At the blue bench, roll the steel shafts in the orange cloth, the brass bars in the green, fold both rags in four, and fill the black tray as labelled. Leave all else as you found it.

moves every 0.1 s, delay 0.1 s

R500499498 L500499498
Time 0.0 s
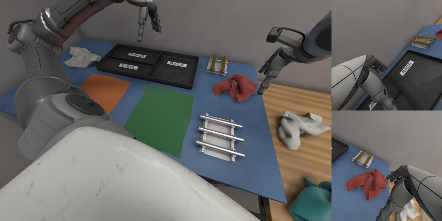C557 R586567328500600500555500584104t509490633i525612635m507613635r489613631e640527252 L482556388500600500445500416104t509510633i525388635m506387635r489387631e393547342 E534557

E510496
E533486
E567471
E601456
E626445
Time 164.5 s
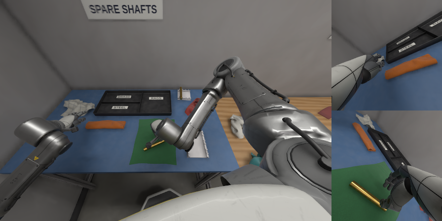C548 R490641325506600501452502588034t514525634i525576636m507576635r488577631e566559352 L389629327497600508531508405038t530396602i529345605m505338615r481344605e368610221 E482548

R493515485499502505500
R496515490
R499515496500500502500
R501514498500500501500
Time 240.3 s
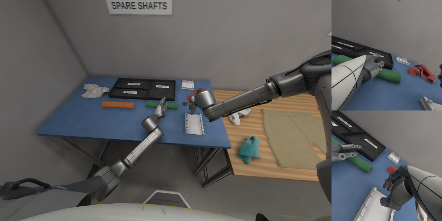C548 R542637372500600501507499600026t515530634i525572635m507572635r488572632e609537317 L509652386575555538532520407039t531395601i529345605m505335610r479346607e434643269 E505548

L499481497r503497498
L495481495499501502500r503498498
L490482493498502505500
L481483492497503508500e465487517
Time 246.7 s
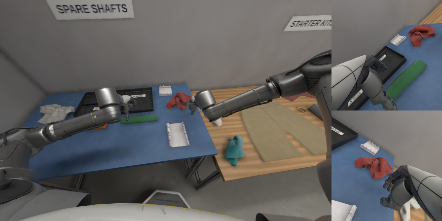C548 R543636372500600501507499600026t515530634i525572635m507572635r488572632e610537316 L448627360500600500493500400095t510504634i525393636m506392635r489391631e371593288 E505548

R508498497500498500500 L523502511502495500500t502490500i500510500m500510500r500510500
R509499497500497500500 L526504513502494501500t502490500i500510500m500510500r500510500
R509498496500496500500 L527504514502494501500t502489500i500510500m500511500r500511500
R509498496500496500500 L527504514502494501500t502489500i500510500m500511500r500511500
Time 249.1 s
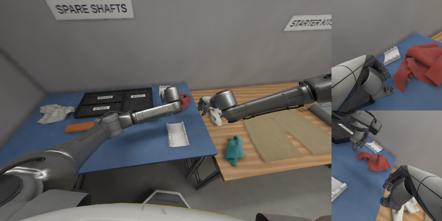C548 R557634367500600500486500599026t515530634i525572635m507572635r488572632e624533305 L503642395496599511531512406026t515471634i525428635m506429635r489427631e437606319 E505548

L504509503
L501509501
L499510499
L499509499
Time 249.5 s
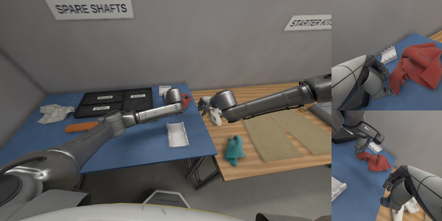C548 R557634367500600500486500599026t515530634i525572635m507572635r488572632e624533305 L505646397496599512531512406026t515471634i525428635m506429635r489427631e439606319 E505548

L499509499
L499510499
L499509499
L499508499
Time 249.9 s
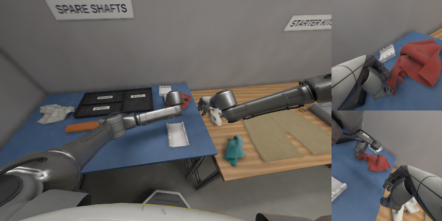C548 R557634368500600500486500599026t515530634i525572635m507572635r488572632e624533305 L505651397496599512531513406026t515471634i525428635m506429635r489427631e439608318 E505548

L499505499
L499503498
L499501499
R499499499 L499501499
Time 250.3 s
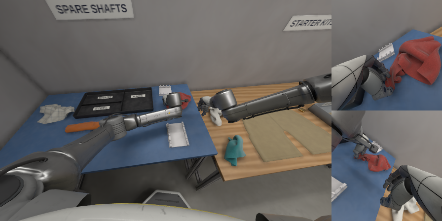C548 R557634368500600500486500599026t515530634i525572635m507572635r488572632e624533305 L505652397496599512531513406025t515470634i525428635m506429635r489427631e440609318 E505548

hold
hold
hold
Lm500499501
R499499500 Lt500501501i501500501
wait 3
Li500500499
Lt500498500i500504499m500503500r500502500
L499501500t501494500i500507500m500506500r500505500
L498501501i499505500m500506500r500505500
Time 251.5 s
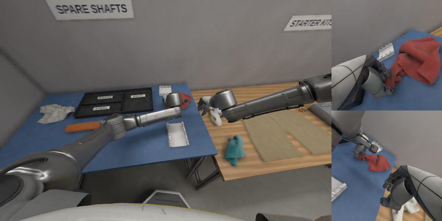C548 R558634368500600500486500599026t515530634i525572635m507572635r488572632e624533305 L505652397496599512531513406025t515470635i525429635m506428636r489428631e440608318 E505548

L498501503t501494500i499505500m500506500r500505500
L497501504t501494500i500506500m500506500r500505500
L497501504t501494500m500506500r500505500
L496501504t501493500i500506500m500506500r500505500
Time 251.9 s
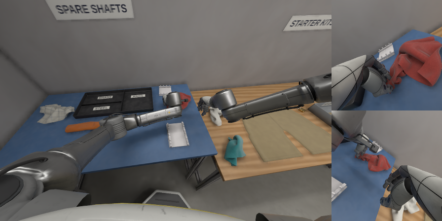C548 R557634368500600500486500599026t515530634i525572635m507572635r488572632e624533305 L505652398496599512531512406010t516464635i525438636m506438636r489435632e440608319 E505548

L497501505t501493499i500506499m500506499r500506500
L497501505t501493499i500506499m500506499r500506500
L497500503t501493500i500505500m500506500r500506500
L497500502t500498500m500505500r500506500
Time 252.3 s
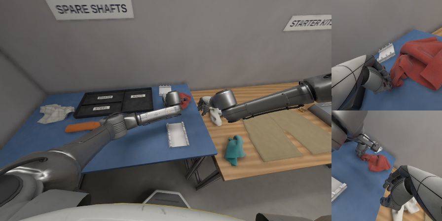C548 R557634368500600500486500599026t515530634i525572635m507572635r488572632e624533305 L504652400496599512531512406000t517459635i525445635m506444635r489443632e440607319 E505548

Lt501489497i499504499m500503499r500505500
Lt503473489i496513495m499508496
Lt506459479i494520490m499512493
Lt506457476i494523488m499513492
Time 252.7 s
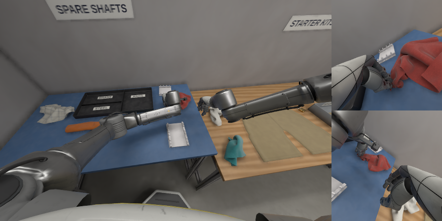C548 R557634368500600500486500599026t515530634i525572635m507572635r488572632e624533305 L504652401496599512531513406000t518453634i524447635m506447636r489448632e440607319 E505548

Lt505463478
Lt505465479
Lt504465480m499509495
L499500499t504465480
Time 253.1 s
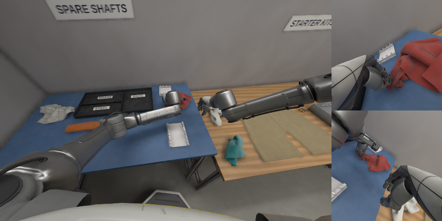C548 R557634368500600500486500599026t515530634i525572635m507572635r488572632e624533305 L504652401496599512531513406000t519450633i526445636m507450634r489448632e440607319 E505548

L499498499t504465480
L499496499t504467480
L499494499t504467480
L499492499t504468480
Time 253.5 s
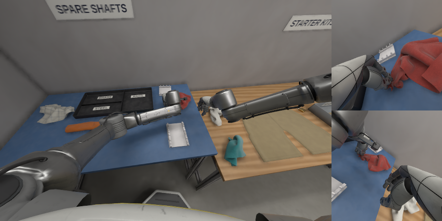C548 R557634368500600500486500599026t515530634i525572635m507572635r488572632e624533305 L504652401496599512531513406000t519447633i527443637m505458630r489449632e440607319 E505548

L498490498500501500500t504468480
L497489497t504468480m500501500e495494504
L495489495500502500500t504468480
L493489493500504500500t504468480
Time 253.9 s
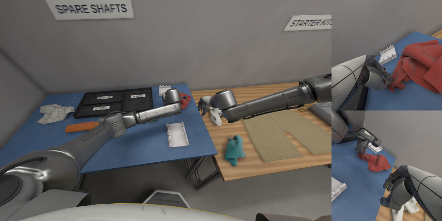C548 R557634368500600500486500599026t515530634i525572635m507572635r488572632e624533305 L503648400496599512530513405000t519447632i527443637m505458630r489449632e438605320 E505548

L491489491500505500500t504468480m500501499
L490489489500505500500t504468480
L490489488499505500500t504468480
L490489488499506500500t499507502i498502499m501487506r500496500
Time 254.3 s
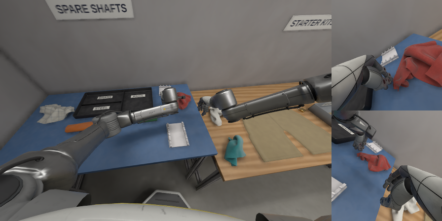C548 R557634368500600500486500599026t515530634i525572635m507572635r488572632e624533305 L501644397497599513524513404000t519447632i527443637m505458630r489449632e432605319 E505548

L491489489500506500500t499508502
L491490491500505500500t499507501i499501500
L493492492500504500500t501497498i499506498m500496502
L495495494t501497498
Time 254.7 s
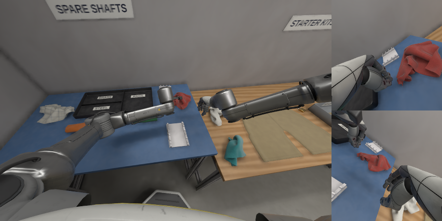C548 R558634368500600500486500599026t515530634i525572635m507572635r488572632e624533305 L497640393498599513516513402000t518451633i526441637m506451633r489445632e425605318 E505548

L497497496499501500500t500501499i499504498m500495502
Lt500501500i499503499
R499499499 Lt500501500
Lt500501500
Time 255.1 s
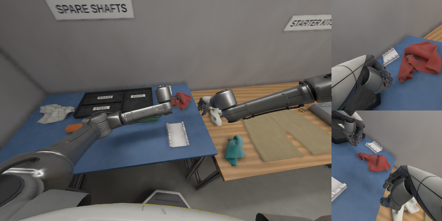C548 R557634368500600500486500599026t515530634i525572635m507572635r488572632e624533305 L496639392498599512514512402000t519451632i527442637m506451632r489445632e423605318 E505548

hold
hold
hold
L498499499t500501500m500495503
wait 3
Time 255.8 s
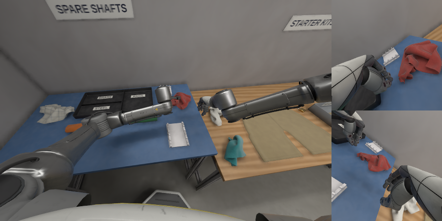C548 R557634368500600500486500599026t515530634i525572635m507572635r488572632e624533305 L496639392498599512514512402000t518452632i527443636m506449633r489445632e423605318 E505548

L499499500501501500500t500502501i500501500m500496502r500499500
L500500501502501500500t498510501i502493501m500489502r499492500
L502500502503500500500t497520501i502484501m500484501r500482501
L504501503505500500500t496522500i500485499m500483500r500480500
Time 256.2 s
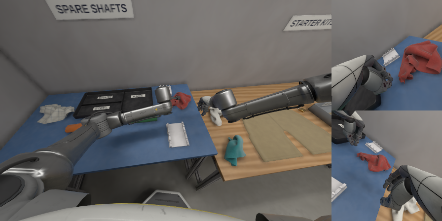C548 R557634368500600500486500599026t515530634i525572635m507572635r488572632e624533305 L496639392498599513513514402001t517458633i527440637m506441636r489440632e423605318 E505548

L504501504506500500500i498485499m500485500r500487499
L504502504507500501500t499507501i498491499
L505502505507500501500
L505502505507500501500t500500501i499499499m501499500r500499500
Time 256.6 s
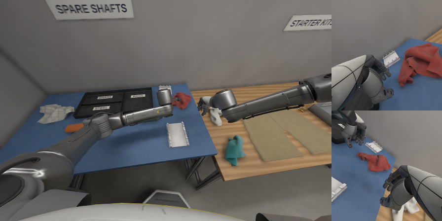C548 R557634368500600500486500599026t515530634i525572635m507572635r488572632e624533305 L498640395497598522513522403037t514477633i526423637m506423636r489423631e425606317 E505548

L505502506507500500500t500499500e506499501
L505502506507500500500
L504501506507500501500t500499500i500501499
L504503505507500501500
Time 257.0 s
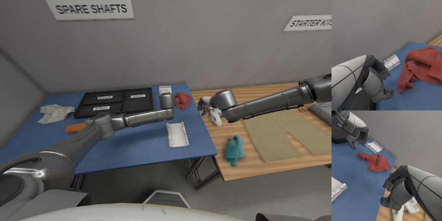C548 R557634368500600500486500599026t515530634i525572635m507572635r488572632e624533305 L500641398496595531513531406037t514476634i525423636m507423636r489423631e427607317 E505548

L504503504507500500500
L504504503506500500500
L503506502
L501508502502500500500
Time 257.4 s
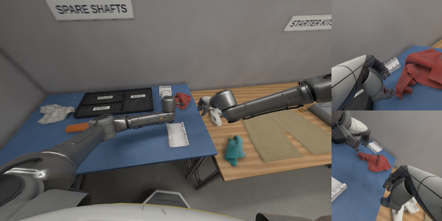C548 R557634368500600500486500599026t515530634i525572635m507572635r488572632e624533305 L502643400495592538513539409036t514476634i525424635m507423636r489423631e428608317 E505548

L500509500502500500500
L499509499
L499510499
L499510499
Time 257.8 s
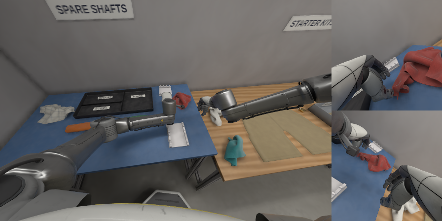C548 R557634368500600500486500599026t515530634i525572635m507572635r488572632e624533305 L502647401494591541513541410036t514476634i525424635m507423636r489423631e430610315 E505548

L499510499
L499508499
L499505499
L499503499
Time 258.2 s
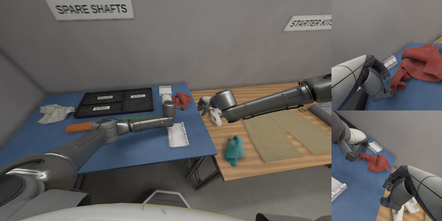C548 R557634368500600500486500599026t515530634i525572635m507572635r488572632e624533305 L503651401494591540513541410036t514476634i525424635m507423636r489423631e430611314 E505548

hold
hold
hold
L499502499t500502501e500498503
